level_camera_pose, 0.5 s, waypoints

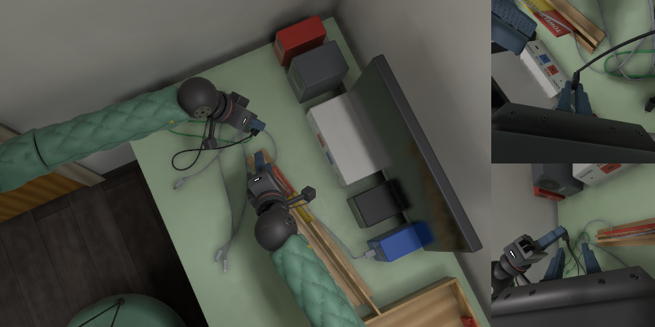R 61 1178 189, -9 63 77, 48 71 -52, 33. L 51 1213 289, 65 76 -10, -61 59 53, 9. Base. Camera 2133, 2 99 16, 100 -2 0
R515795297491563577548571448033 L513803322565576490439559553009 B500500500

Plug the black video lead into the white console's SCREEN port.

R510803310485557581545577455033 L514803318569571486445564554000
